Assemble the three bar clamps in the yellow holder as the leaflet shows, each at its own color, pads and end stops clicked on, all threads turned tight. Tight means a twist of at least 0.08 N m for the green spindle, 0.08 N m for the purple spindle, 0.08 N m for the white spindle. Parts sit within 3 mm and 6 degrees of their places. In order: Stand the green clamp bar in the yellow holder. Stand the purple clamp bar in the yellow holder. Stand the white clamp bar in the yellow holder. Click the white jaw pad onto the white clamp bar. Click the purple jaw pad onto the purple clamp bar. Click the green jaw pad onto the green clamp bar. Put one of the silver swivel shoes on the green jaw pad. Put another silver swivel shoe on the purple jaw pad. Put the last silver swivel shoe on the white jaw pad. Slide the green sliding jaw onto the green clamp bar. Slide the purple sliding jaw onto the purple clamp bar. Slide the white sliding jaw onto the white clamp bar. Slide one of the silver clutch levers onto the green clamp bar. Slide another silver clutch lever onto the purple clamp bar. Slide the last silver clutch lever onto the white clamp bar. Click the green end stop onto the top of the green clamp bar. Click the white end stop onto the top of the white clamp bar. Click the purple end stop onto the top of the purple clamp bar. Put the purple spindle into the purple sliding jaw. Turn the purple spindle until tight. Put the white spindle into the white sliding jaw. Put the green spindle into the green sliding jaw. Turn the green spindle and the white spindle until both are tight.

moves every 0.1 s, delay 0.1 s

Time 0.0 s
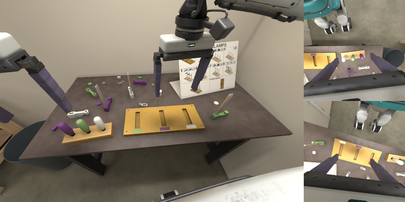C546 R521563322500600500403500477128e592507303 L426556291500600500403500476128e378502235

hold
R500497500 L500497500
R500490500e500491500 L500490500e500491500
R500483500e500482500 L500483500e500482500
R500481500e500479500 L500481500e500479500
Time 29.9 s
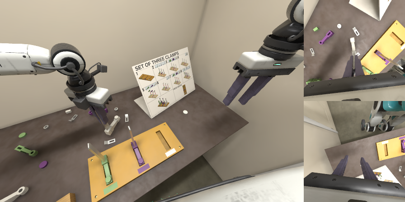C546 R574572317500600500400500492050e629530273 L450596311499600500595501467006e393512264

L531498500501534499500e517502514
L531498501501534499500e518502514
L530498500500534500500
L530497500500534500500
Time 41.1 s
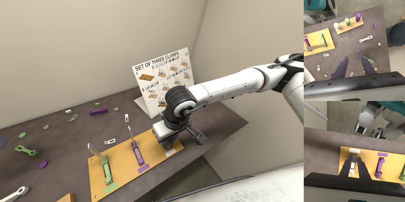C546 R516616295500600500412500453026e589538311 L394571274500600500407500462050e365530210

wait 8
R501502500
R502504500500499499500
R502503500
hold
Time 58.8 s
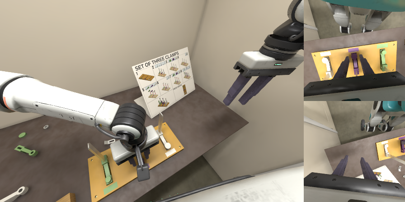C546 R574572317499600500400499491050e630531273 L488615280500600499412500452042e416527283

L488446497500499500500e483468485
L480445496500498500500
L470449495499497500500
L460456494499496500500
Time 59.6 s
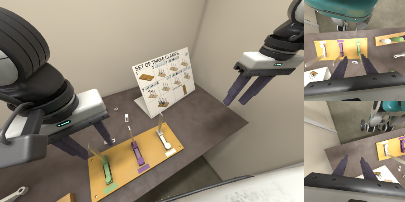C546 R574572317499600500400499491050e630531273 L458577277501600500417501444055e388512260

L438503506500494501500e465521453
L438505509499494501500e472521455
L438507513499494501500e479520460
L439509514500494502500e485518466
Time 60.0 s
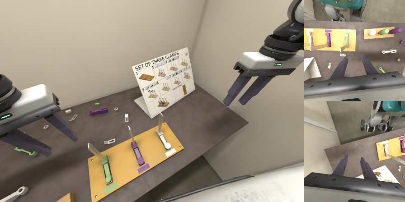C546 R574572317499600500400499491050e630531273 L432578280502600500423501437055e372520238

L440511516500493502500e489515471
L440513518500493501500e494512479
L441515519500494501500e496510485
L441517520500494501500
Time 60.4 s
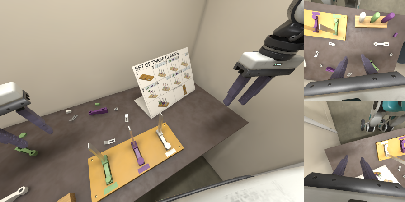C546 R574572317499600500400499491050e630531273 L405583287502600499429501429055e367527224

L442519520500494501500
L443520520500494502500
L443522520500494502500
L444524520500494501500
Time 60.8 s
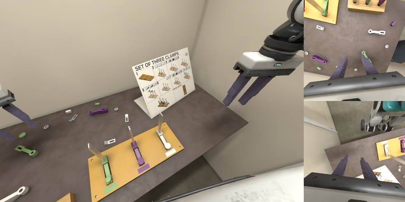C546 R574572317499600500400499491050e630531273 L383590295502600499435500424055e366531222

L444526519501494501500
L444527518501495502500
L445529516500495502500e506503522
L447530515500494502500
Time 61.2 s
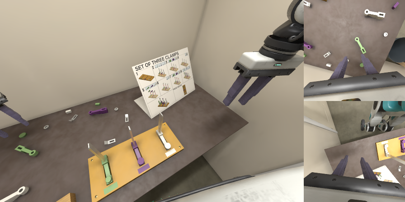C546 R574572317499600500400499491050e630531273 L356602304502600499442500418055e367533229

L451529513501495502500
L459528509501496502500
L473524505
L486519503500499502500
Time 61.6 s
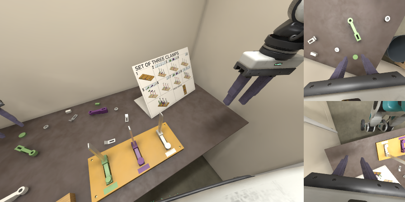C546 R574572317500600500400500492050e630531273 L338613308502600499448500414055e371537241

L493511501
hold
hold
hold
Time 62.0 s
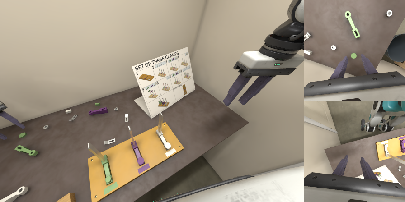C546 R574572317499600500400499491050e630531273 L335617308500600499448500414055e373539245

hold
L499506502
L499513503
L499519503
L499521502501500500500
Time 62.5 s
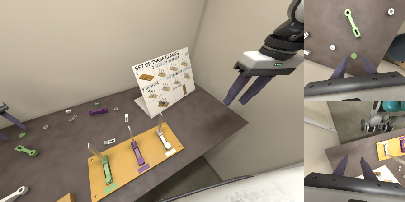C546 R574572317499600500400499491050e629531273 L335620309500600499449500414055e374541246

L500518501
L500512499
L500506500
hold
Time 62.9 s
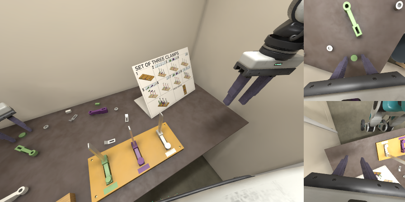C546 R574572317500600500400500491050e630531273 L335627309500600500449500414055e375545248

hold
L500500500500500500460
L500500500500500500460
L500500500500500500460
L500500500500500500460
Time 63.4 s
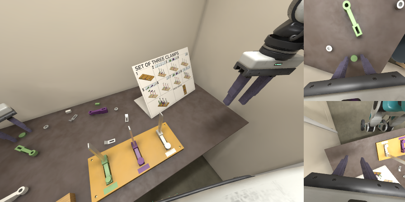C546 R574572317499600500400499491050e630531273 L335628309500600500449500414038e375545248

L500500500500500500473
hold
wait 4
L502489499
L506479498500501500500
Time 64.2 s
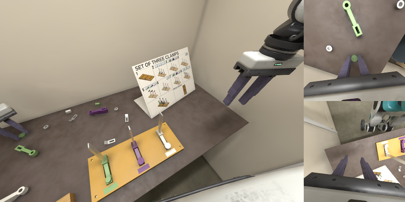C546 R574572317500600500400500491050e630531273 L335628309500600500448500414026e375545248

L519474494500502500500
L533474491500504500500
L544477487499505500500
L552481485499506499500
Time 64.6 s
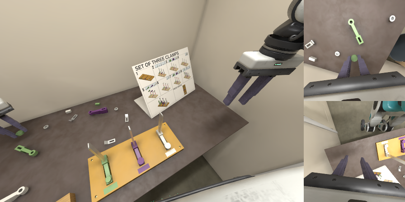C546 R574572317499600500400499491050e630531273 L345616307499600501445500417026e370538237

L555484484499506499500
L556486484499506499500
L557487484499506498500e497495485
L557487484500506498500e499494492
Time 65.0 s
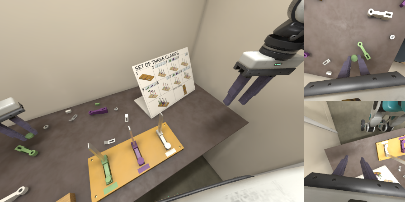C546 R574572317499600500400499491050e630531273 L370609300498600500437499422026e366536226

L556488485500506499500e500494497
L556488484499507499500
L557487484499507499500
L556488485499506499500
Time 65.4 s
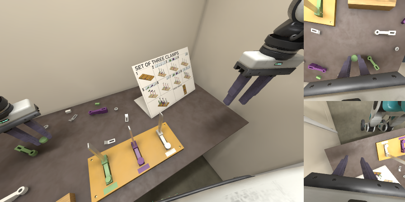C546 R574572317500600500400500491050e629531273 L391604294499600501431500428026e366533223

L553490485499506499500
L549491487499505499500
L538495490499504499500
L526500493499503499500
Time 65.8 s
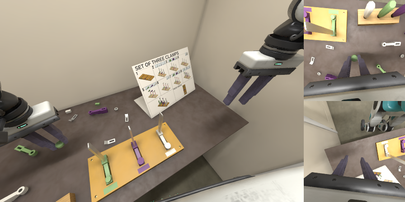C546 R574572317500600500400500492050e629531273 L417599287499600501424499435026e368531230

L514501496
hold
L501500500
L500500500500500499500
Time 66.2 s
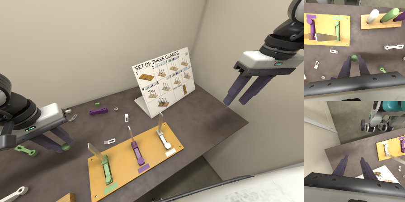C546 R574572317500600500400500491050e629531273 L422599286499600500423499436026e369531233

hold
hold
B499500500
B491500495
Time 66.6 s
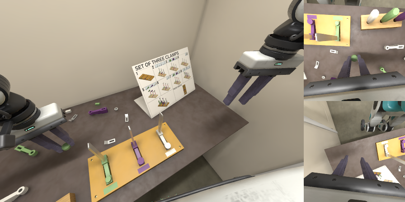C546 R574572317499600500400499491050e630531273 L422599286500600500423500436026e368531233

B477500485
B464501476
R502499497 L502499498 B460501474
B468500480
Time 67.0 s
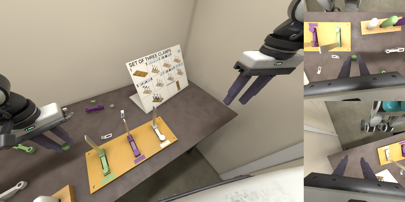C546 R574572317500600500400500492050e629531273 L422599286500600500423500436026e369531233

L499501501 B484500490
R498501503
hold
hold
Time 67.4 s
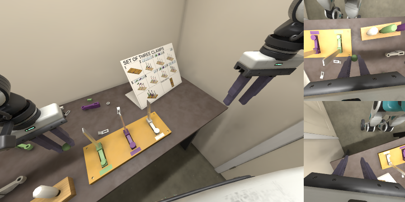C546 R574572317499600500400499492050e629531273 L422599286500600500423500436026e368531233

hold
hold
hold
L507500496500501500500
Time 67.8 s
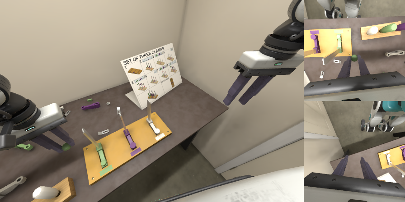C546 R574572317499600500400499491050e629531273 L422599286500600500423500436026e368531233

L515501489500502500500
L521506479500503500500
L524511471500504500500
L527513469500504500500
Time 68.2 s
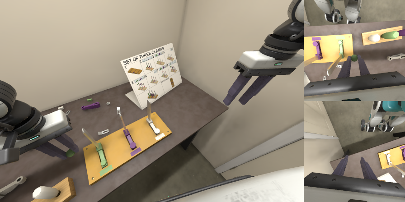C546 R574572317500600500400499491050e629531273 L429601279500600500421500439026e369531234

L530514474499504499500
L532515489499504499500
L532515504500503500500e518501539
L529515514500502500500
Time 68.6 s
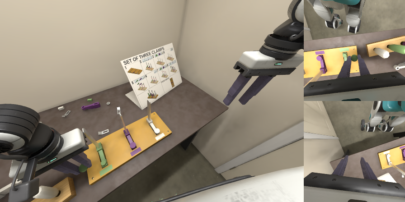C546 R574572317500600500400500491050e630531273 L442607272500600500417500444026e372533242

L522515518500502499500
L513515513
L505513507
L501508502
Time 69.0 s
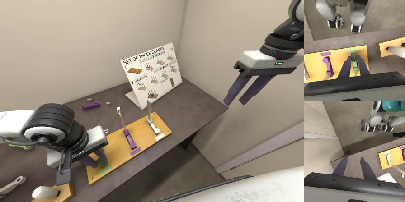C546 R574571317500600500400500491050e629531273 L451614277500600499416500446026e379535256

hold
hold
hold
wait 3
L500505501
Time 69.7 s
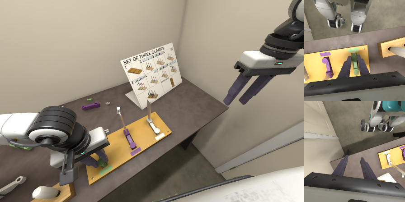C546 R574571317499600500400499491050e629531273 L451615278500600500416500446026e379536256

L500510501500500501500
L500510501
L500507500
L500506500
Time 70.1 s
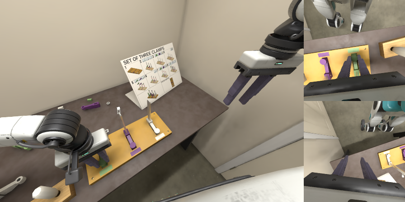C546 R574571317500600500400499492050e629531273 L451618278499600500416499446026e380538257

L500507500
L500507500
L500508500
hold
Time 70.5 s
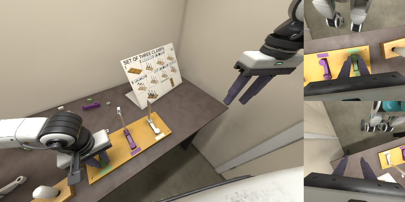C546 R574571317499600500400499491050e629531273 L451620278499600500416500446026e380539257

hold
hold
L500507500
hold
L500507500
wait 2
L500505500
L500503500
L500500500
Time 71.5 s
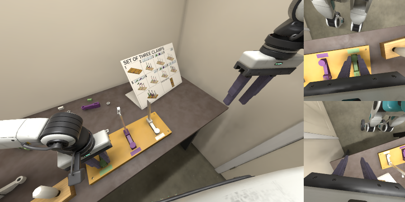C546 R574571317499600500400499492050e629531273 L451621278499600500416499446026e380539257

L500498500
L500497500
L500495500
hold
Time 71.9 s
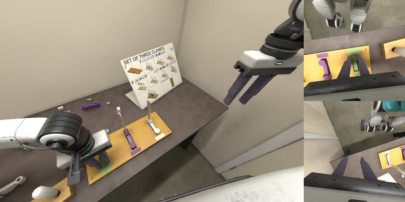C546 R574571317500600500400500491050e629531273 L451620278500600500416499446026e380539257

hold
hold
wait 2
L500494500
L500489500
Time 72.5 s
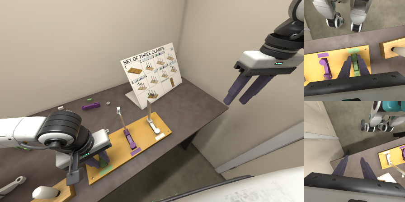C546 R574571317500600500400500491050e629531273 L451619278500600500416500446026e380539257

L501488499
L500490500
hold
hold
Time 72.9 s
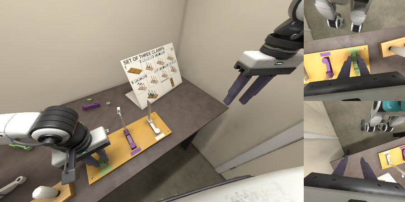C546 R574571317499600500400499491050e629531273 L451615278500600500416500446026e380537257

hold
hold
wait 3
L500501500496500497500
L500501499491500494500
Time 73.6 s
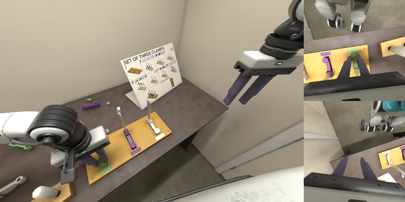C546 R574571317499600500400499491050e629531273 L451615278500600499416500446026e380536257

L500501499489500493500
L500501500489500493500e498502497
L500502500489499493500
L500502500491499494500
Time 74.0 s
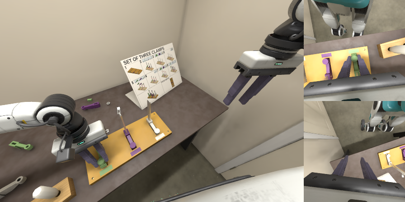C546 R574572317499600500400499491050e629531273 L451615278511598482416500446026e378538254

L499501500495500496500
L499500500498500499500
hold
hold
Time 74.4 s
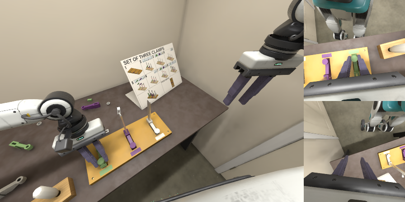C546 R574572317499600500400499491050e630531273 L451616278517596476416501446026e378540253

hold
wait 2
L500506499
L500511499
L499511500
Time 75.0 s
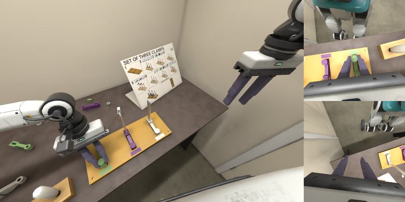C546 R574572317499600500400499491050e629531273 L451617278516596476416500446026e378540254

L499512500498500500500
L498513501
L498514501
L498515500
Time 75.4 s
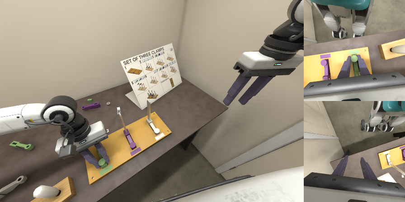C546 R574572317499600500400499491050e629531273 L451619278514597479416500446027e378541254

L498516500495500498500
L498517500
L498517500
hold
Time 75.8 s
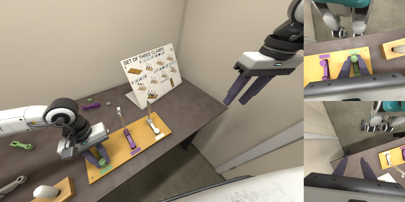C546 R574572317499600500400499491050e629531274 L451621279513597480416501446026e378542255

hold
hold
L498511499
hold
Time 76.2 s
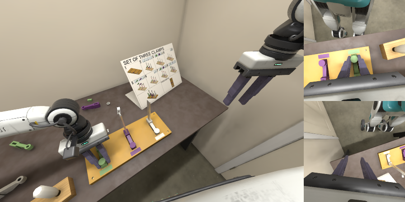C546 R574572317499600500400499492050e629531273 L451622278514597479416500446026e378542255

hold
L498507499
L498504499
L498502499
L499500499
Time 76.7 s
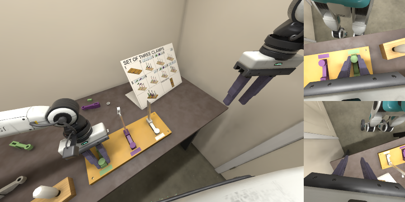C546 R574572317499600500400499491050e629531273 L451621278514596478416500446026e378542254

L499499499
L499498499
L500498499
hold
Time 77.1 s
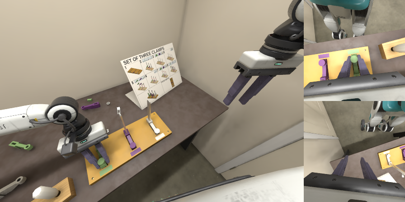C546 R574572317500600500400500491050e629531273 L451620278516596475416500446026e378542254

L500499500
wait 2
L500501500
L500502500
L500503500
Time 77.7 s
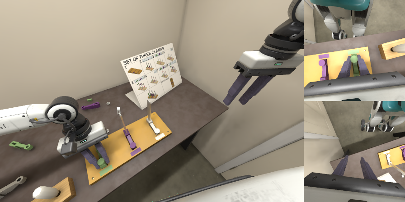C546 R574572317500600500400500491050e629531273 L451620277516595475416500446026e378542254

L500504500
hold
hold
L499503500498500499516
